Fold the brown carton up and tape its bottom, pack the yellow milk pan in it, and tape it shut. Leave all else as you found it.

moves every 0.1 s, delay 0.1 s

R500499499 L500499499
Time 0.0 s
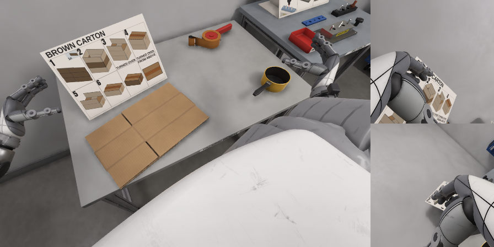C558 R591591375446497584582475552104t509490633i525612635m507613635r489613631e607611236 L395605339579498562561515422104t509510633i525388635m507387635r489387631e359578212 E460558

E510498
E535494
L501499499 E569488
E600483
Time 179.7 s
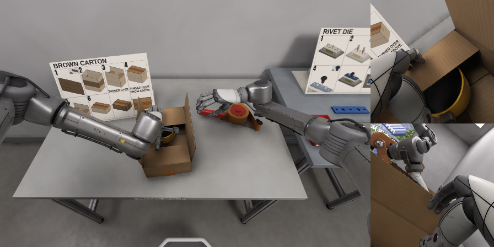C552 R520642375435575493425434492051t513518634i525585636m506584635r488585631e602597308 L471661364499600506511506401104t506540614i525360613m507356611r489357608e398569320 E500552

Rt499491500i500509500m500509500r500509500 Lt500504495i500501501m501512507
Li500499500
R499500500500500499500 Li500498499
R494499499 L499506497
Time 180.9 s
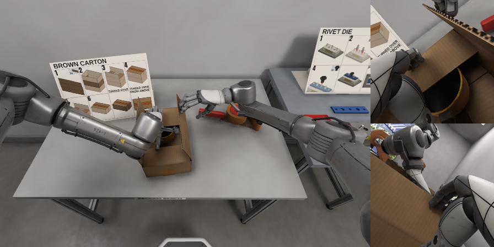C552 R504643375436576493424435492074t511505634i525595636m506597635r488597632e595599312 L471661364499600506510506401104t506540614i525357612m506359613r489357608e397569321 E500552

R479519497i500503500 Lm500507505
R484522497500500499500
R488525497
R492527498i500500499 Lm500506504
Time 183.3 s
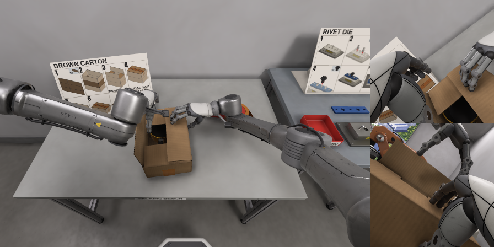C552 R495659374436576493424435492077t511507634i525599635m507601635r488596631e580606312 L469630362500599512499512401104t508518629i525382632m506383633r489382628e385556315 E500552

Rt499504500 L492479494508509498500t501494504i500512502m500511501r500511502e477506480
Rt499503500 L488479492510512497500t501493504i500509501m500511500r500510501
Rt499503500 L486485492511513496500t501491503i500509500m500511500r500510500
Rt499503500 L486490492511514495500t501490502i500509500m500511501r500510500
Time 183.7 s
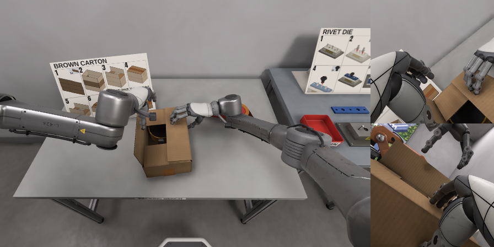C552 R495660374436576493424435492077t511507634i525599635m507601635r488596631e580606312 L466624361504598520489521403101t508513632i525396635m506395635r489394631e376561307 E500552

Rt499504500 L486491491512515495500t502490501i500510500m500511501r500511500
Rt499504500 L486491491512515495500t501491500i500510500m500511500r500511500
Rt499504500 L485491491511515495500t502491500i500511500m500511500r500511500
Rt499504500 L486492492511515495500t502490500i500511500m500511500r500510500
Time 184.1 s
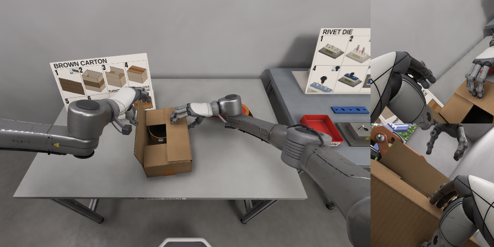C552 R495660374436576493424435492077t511507634i525599635m507601635r488596631e581606312 L460619358517592536469540414072t511499634i525409635m506411635r489409631e363561293 E500552

Rt499504500 L487494491510515495500t502490500i500511500m500511500r500510500
Rt498504500 L488496491509516496500t502489500i500511500m500505500r500511500e484504468
Rt498504500 L489498491507516496500t502489500i500505500m500505500r500505500
Rt498504500 L490501491506517496500t502489500i500505500m500504500r500505500
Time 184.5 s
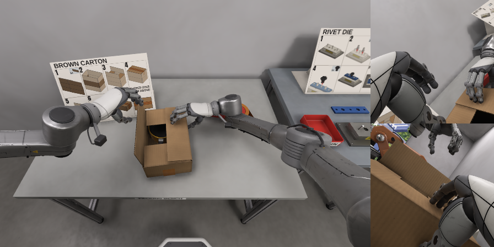C552 R495659374436576493424435492077t511507634i525599635m507601635r488596631e581606312 L455615355531584544454553429047t513486634i525423636m506422636r489423631e355560278 E500552

Rt498504500 L492503491505517497500t502489500
Rt498504500i500494501 L491506491503517499500t500494499i500506499m500503499
Rt498504500 L490509491501517500500t500501500i500501500m500501500
Rt498504500 L490511490500517500500t500500501i500499500e517564469
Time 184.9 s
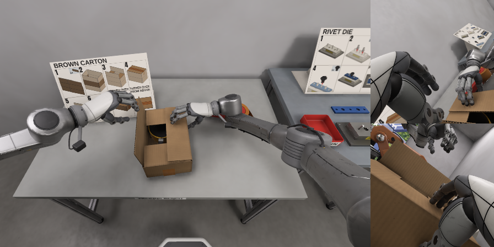C552 R495659374436576493424435492077t511507634i525599635m507601635r488596631e581606312 L453616352542581541442559444032t514475634i525427635m506426635r489426631e352576262 E500552

Rt498504500 L492511490500518499500t500497500i500501500e518547483
Rt498504500 L494512491500519500500t501482496i499509498m500505498e514529496
Rt498504500 L496512491499519500500t500497500i500499500m501500500e511517506
Rt498504500 L497513490499519501500
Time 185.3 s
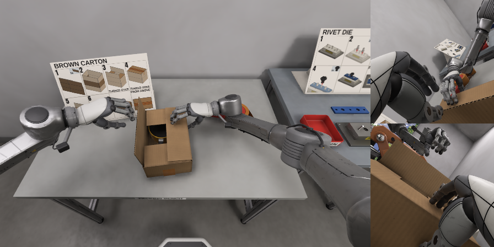C552 R495660374436576493424435492077t511507634i525599635m507601635r488596631e580607312 L449622347552581528428559464020t516467632i524432634m506429634r489426631e358595254 E500552

Rt498504500 L498513490499518501500m500497501
Rt498504500 L502514492499516501500
Rt498504500 L507514495498514501500
Rt498504500 L514515497498512501500
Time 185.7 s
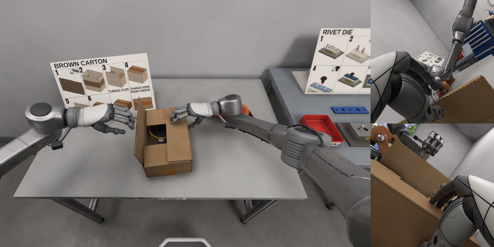C552 R495660374436576493424435492076t511507634i525599635m507601635r488596631e580607312 L448628343556581514421558482030t515472634i525426635m506427635r489426631e361599258 E500552

Rt498504500 L519514500499509501500
Rt498504500 L523511501500506501500
Rt498504500 L524507501500503500500
Rt498504500 L526502501500501500500
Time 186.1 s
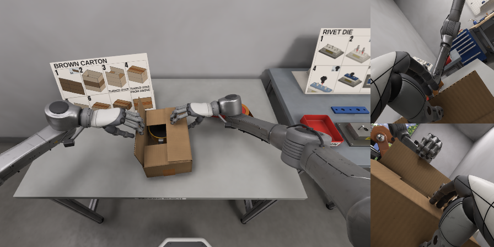C552 R495660374436576493424435492076t511507634i525599635m507601635r488596631e580607312 L456633343557582507419557491030t515472634i525426635m506426635r489426631e366602265 E500552

Rt498504500 L527500502500500502500
Rt498504500 L528502502500500505500
Rt498504500 L529506502500500508500
Rt498504500 L528511502499500511500t501497499e512497525
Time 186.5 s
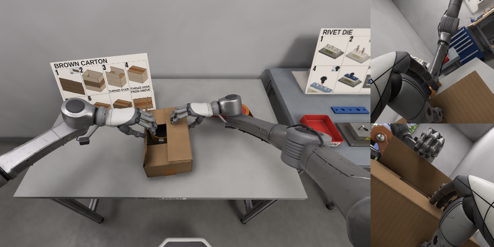C552 R496660374436576493424436492076t511507634i525598635m507601635r488596631e581607312 L465634344554584506417555491033t514475635i525426635m506426635r489426631e370603272 E500552

Rt498505500r500499500 L527514502499500513500t501496499e513495528
Rt498505500 L525517502498500516500e512488533
Rt498504500 L522518501498500517500t501495500
Rt498504500 L518519501499500518500t501494500
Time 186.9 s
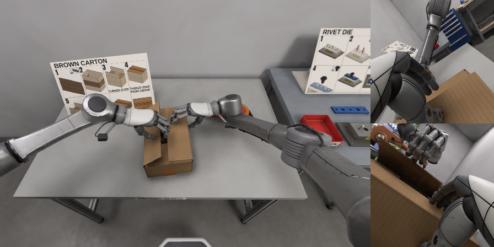C552 R496659374436576493424435492076t511507634i525598635m507600635r488595631e581606312 L476641345534594503407534489033t514476634i525426635m506426635r489426631e374599284 E500552

Rt498504500 L515519500499500518500t501493499
Rt498504500 L513521500498500518500t501492499
Rt498504500 L511522500498500518500
Rt498504500 L507516500499500512500t501493499
